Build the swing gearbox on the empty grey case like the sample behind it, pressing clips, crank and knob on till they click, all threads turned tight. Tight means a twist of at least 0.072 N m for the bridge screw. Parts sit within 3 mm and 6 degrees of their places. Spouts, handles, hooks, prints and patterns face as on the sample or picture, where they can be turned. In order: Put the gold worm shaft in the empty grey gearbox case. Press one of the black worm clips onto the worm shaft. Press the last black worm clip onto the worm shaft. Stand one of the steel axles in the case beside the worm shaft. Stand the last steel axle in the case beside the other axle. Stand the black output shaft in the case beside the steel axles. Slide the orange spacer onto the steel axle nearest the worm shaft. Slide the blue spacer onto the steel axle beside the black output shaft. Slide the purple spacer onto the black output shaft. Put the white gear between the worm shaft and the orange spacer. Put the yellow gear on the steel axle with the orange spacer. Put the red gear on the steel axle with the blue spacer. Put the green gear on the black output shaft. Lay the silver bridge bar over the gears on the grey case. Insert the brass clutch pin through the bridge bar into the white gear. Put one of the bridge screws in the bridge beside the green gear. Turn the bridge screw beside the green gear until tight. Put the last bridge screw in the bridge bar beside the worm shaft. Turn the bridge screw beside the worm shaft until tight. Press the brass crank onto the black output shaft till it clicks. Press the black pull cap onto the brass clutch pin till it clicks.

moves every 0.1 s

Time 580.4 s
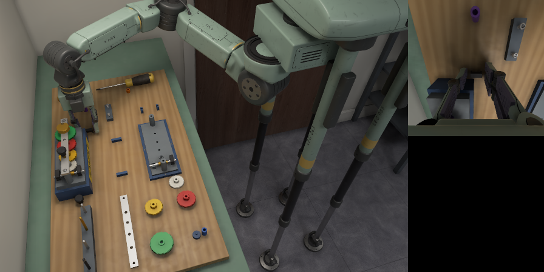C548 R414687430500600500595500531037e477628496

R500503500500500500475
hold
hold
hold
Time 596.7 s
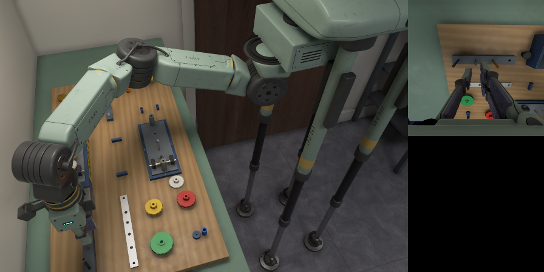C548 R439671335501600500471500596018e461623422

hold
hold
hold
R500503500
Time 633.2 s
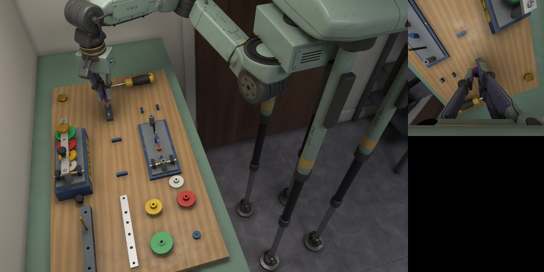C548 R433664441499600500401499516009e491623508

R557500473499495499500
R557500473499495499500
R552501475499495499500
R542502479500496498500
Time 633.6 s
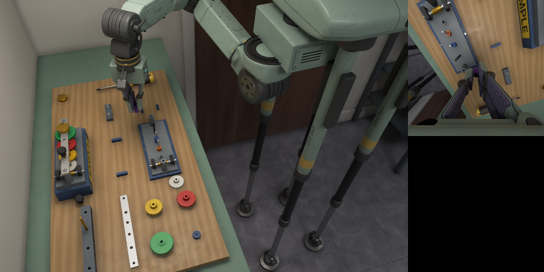C548 R456664430498600500400498508009e495620510

R531504485
R520506490499499499500
R509505495
hold
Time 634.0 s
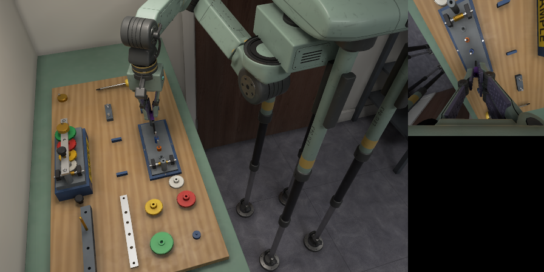C548 R466666425500600500400500506009e495620510

hold
hold
hold
R501501500
R501503499
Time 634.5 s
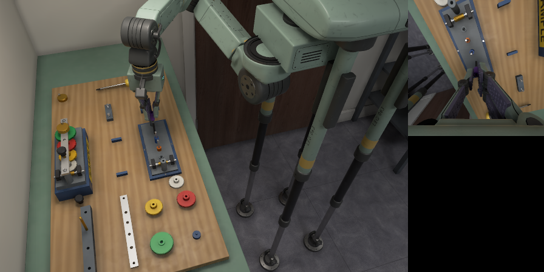C548 R466666425500600500400500506009e495620510

R500505499
R500506500
R500506500
R500506500
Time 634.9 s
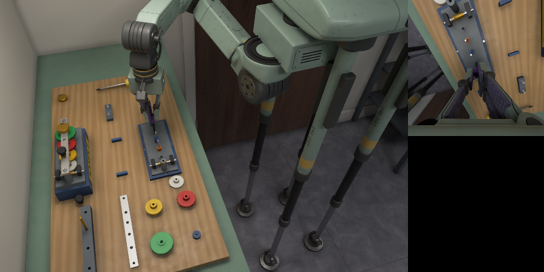C548 R466669425500600500400500506009e494621510

hold
hold
hold
R500503500
R500507500
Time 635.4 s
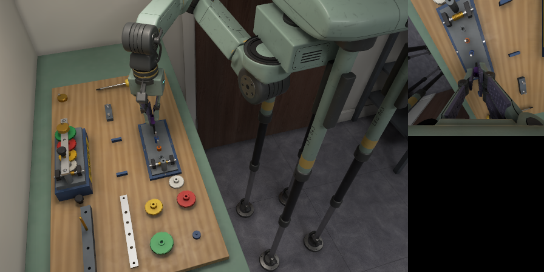C548 R466670425500600500400500506009e494622510

R500513500
R500517500
R500520500
R500519500
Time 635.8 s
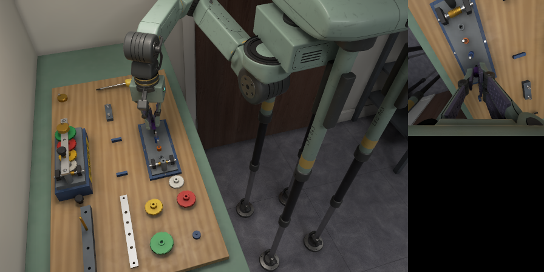C548 R466676425500600500400500506009e494624511

R500514500
R500509500
R500505500
R500503500500500500510
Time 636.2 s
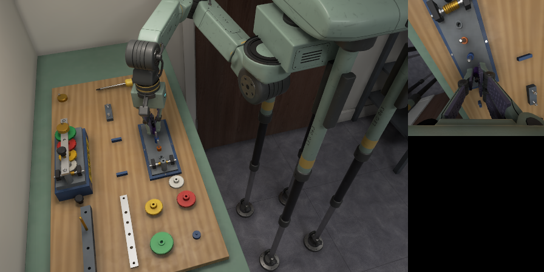C548 R466681425500600500400500506009e493626512

R500502500500500500509
hold
hold
R500498500
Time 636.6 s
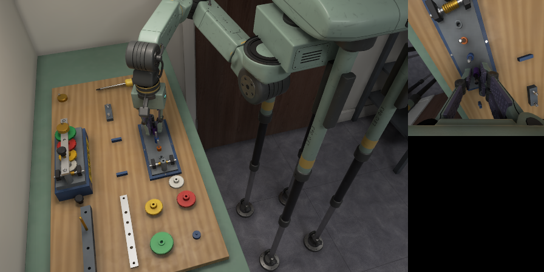C548 R466681425500600500400500506018e493626512

R500493500
R500486500
R500474500
R501463499500499500500
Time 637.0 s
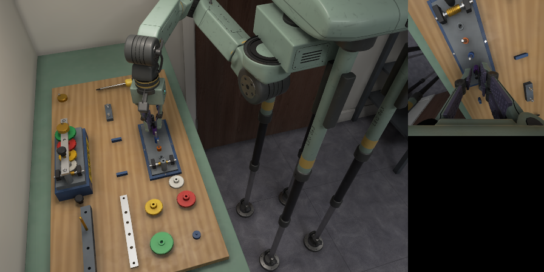C548 R466675425500600500400500506019e494624511

R503459495501497500500
R505463487501494500508
R510474474500488499500
R515485462500482499500
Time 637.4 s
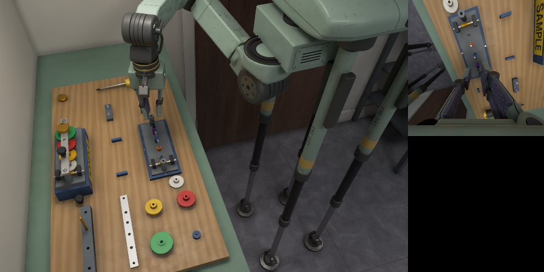C548 R468660420500600500400500497024e491617506

R521495451500477500500
R524501445500474500500
R524510445500473500500
R522519448499475500500
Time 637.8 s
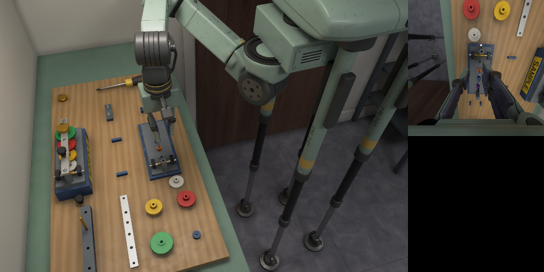C548 R478660398500600501407500462027e477613487

R519530456499479499500e467516456
R514538467499484499500e469529464
R508539481499491500500e479528479
R504535492499496500500
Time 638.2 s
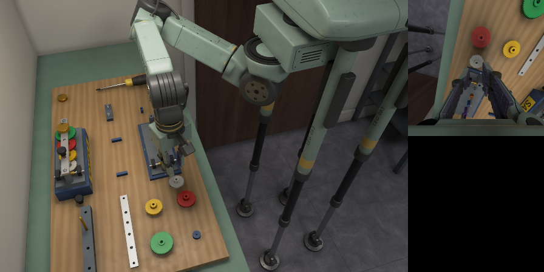C548 R484674384500600501419501441027e465621472

R501525498
R500516500
R500508500
hold
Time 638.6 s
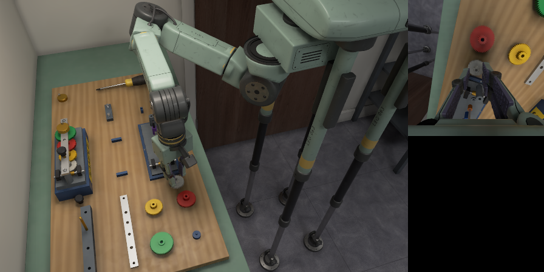C548 R485682383500600500420501440026e463625471

hold
hold
R500503501
R500507501
R500509500
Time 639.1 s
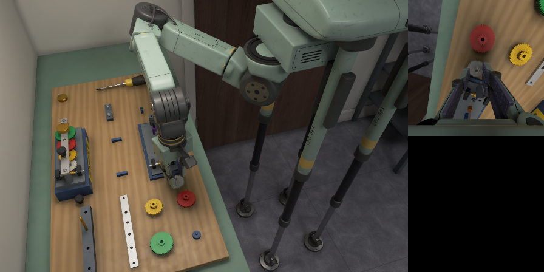C548 R485684384500600500420500440027e463626472

R500508500500500501500
R500506500
hold
hold
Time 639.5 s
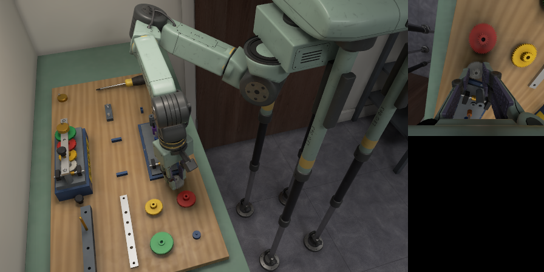C548 R485686384500600500420500440026e463626471

R500500500500500500474
hold
hold
hold
